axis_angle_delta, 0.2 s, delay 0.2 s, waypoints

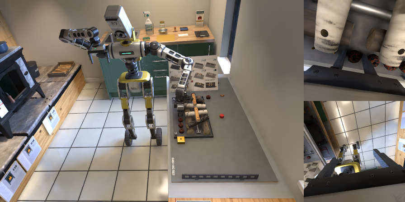R 303 -157 431, 0 0 -100, 0 -100 0, 110. L 451 405 28, -1 0 -100, 100 1 -1, 47. Base. Camera 1615 348 1037, -80 -10 -60, -6 99 -9

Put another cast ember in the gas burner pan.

left position: -0.2 0.0 2.7; rotation: -0.90 -0.29 -0.34 0.3
base: 0.0 0.0 0.0
